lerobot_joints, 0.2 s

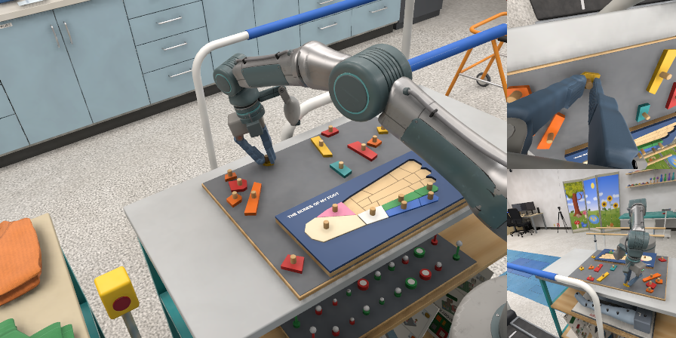R joints -12 58 50 -11 80 -139, 728 95 837, -10 -21 -97, -44 -86 24, 11. Torso joints 54. Base. Camera -133 571 1508, 73 -36 -58, -51 -85 -11
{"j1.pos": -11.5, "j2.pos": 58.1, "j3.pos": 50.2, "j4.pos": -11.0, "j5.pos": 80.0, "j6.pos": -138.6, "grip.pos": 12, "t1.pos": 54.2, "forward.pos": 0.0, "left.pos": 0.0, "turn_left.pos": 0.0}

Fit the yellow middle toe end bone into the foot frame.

{"j1.pos": -11.4, "j2.pos": 56.9, "j3.pos": 49.6, "j4.pos": -10.6, "j5.pos": 81.5, "j6.pos": -138.7, "grip.pos": 9, "t1.pos": 54.3, "forward.pos": 0.1, "left.pos": -0.1, "turn_left.pos": 0.0}
